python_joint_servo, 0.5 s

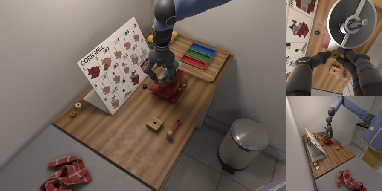R joints 121 32 -126 109 -67 21 -56, 730 -184 143, -3 -2 -100, -78 -63 4, 14, tips 0 -21 175, 15 16 177, -15 17 178. Torso joints 613. Base. Camera 221 301 873, 51 -39 -77, -60 -80 0
arm.servo_j([2.121, 0.555, -2.191, 1.903, -1.163, 0.359, -0.980])
arm.gripper.move(0.014)
arm.move_thumb(0.000, -0.021, 0.175)
arm.move_index(0.015, 0.016, 0.177)
arm.move_middle(-0.015, 0.017, 0.178)
torso.move(0.613)
base.move(0.000, 0.000, 0.000)

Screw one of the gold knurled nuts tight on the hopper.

arm.servo_j([2.102, 0.570, -2.161, 1.902, -1.186, 0.347, -0.753])
arm.gripper.move(0.000)
arm.move_thumb(0.000, -0.005, 0.169)
arm.move_index(0.015, 0.005, 0.172)
arm.move_middle(-0.015, 0.001, 0.171)
